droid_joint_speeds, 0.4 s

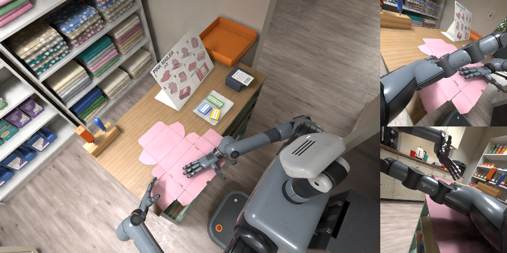R joints -1 46 -48 120 63 -24 -19, 370 -9 819, -4 50 -87, 57 72 39, 96, tips 124 1 32, 33 142 97, 6 153 101, -22 148 92. L joints 0 45 -4 106 97 -78 7, 439 210 924, -51 -65 -57, -85 50 19, 96, tips 124 -1 32, 33 -143 96, 6 -153 101, -22 -144 97. Torso joints 721. Base. Camera 181 250 1970, 32 -35 -88, -80 -59 -6

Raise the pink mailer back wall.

[-0.02, 0.02, 0.02, 0.06, -0.04, -0.02, 0.05, 0.00, 0.000, 0.000, 0.000, 0.000, 0.000, 0.000, 0.000, -0.006, 0.007, 0.001, -0.005, 0.007, 0.24, -0.08, -0.13, -0.34, 0.00, -0.09, -0.20, 0.00, 0.000, 0.000, 0.000, 0.000, 0.000, 0.000, 0.000, 0.000, 0.000, 0.000, 0.000, 0.000, 0.000, 0.000, 0.000, 0.000]
